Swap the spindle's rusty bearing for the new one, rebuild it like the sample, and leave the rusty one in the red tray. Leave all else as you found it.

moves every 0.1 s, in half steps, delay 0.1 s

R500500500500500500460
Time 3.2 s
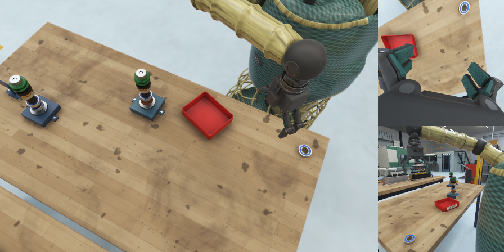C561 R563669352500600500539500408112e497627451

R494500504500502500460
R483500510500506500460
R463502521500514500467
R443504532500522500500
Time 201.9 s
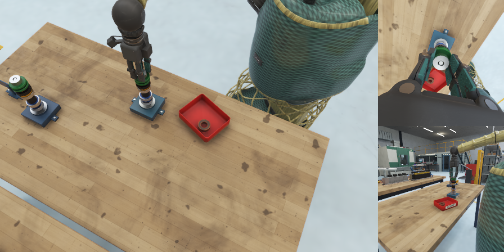C561 R462685407500600500539500592034e492604521

R500500500500502500500
hold
hold
R501492498
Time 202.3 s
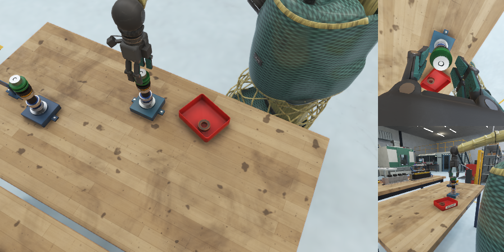C561 R462685407500600500540500592061e492604521

R501480498
R502460501
R502434501
R500418500500500500540
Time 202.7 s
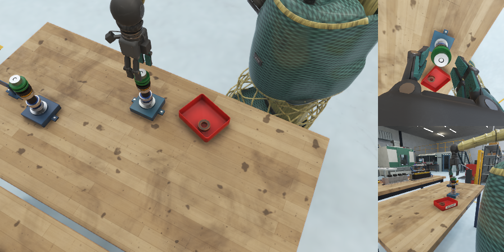C561 R462679407500600500540500592061e493603521

R501414498500500500540
R501428498500500500540
R501450498500500500524
R500474500
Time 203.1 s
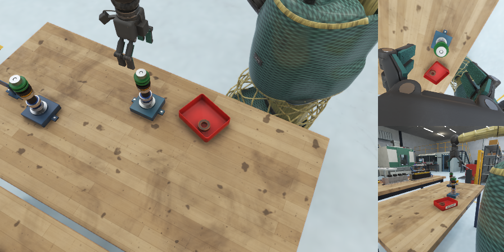C561 R462662407500600500540500592110e497599521

hold
hold
hold
hold
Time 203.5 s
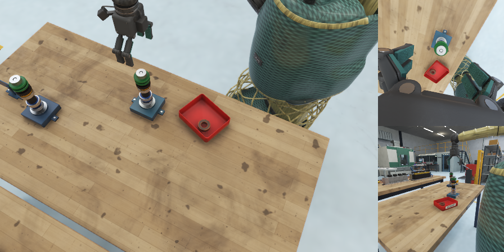C561 R462660407500600500540500592112e498598521

hold
hold
hold
hold
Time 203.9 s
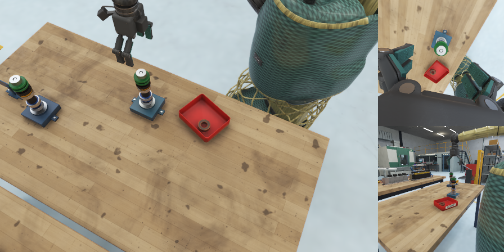C561 R462660407500600500540500592112e498598521

hold
hold
hold
hold
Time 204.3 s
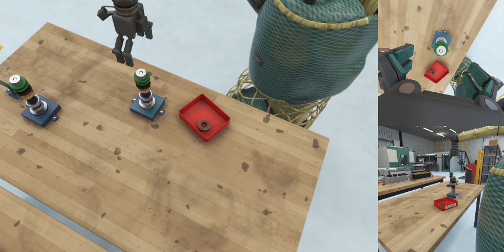C561 R462660407500600500540500592112e498598521

done
